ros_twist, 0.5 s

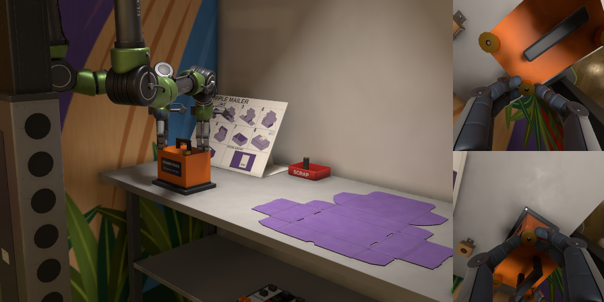R 464 -62 946, 0 0 -100, -78 -62 0, 20, tips 0 -20 145, 12 18 147, -12 16 146. L 380 62 944, 0 0 -100, -66 -75 0, 21, tips 0 19 145, 12 -19 146, -12 -18 146. Base. Camera -584 -1236 1285, 68 70 -22, 72 -70 1

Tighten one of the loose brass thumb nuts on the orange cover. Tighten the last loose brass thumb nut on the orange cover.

right_twist: {linear: {x: -0.002, y: 0.000, z: 0.000}, angular: {x: 0.00, y: 0.01, z: 1.77}}
right_gripper: {position: 0.020}
right_thumb: {thumb_x: 0.000, thumb_y: 0.004, thumb_z: 0.002}
right_index: {index_x: 0.000, index_y: -0.005, index_z: 0.000}
right_middle: {middle_x: 0.000, middle_y: 0.000, middle_z: 0.002}
left_twist: {linear: {x: 0.004, y: 0.001, z: 0.000}, angular: {x: 0.01, y: 0.01, z: 1.77}}
left_gripper: {position: 0.018}
left_thumb: {thumb_x: 0.000, thumb_y: -0.005, thumb_z: 0.000}
left_index: {index_x: 0.000, index_y: 0.008, index_z: 0.000}
left_middle: {middle_x: 0.000, middle_y: 0.004, middle_z: 0.000}
cmd_vel: {linear: {x: 0.000, y: 0.000}, angular: {z: 0.000}}
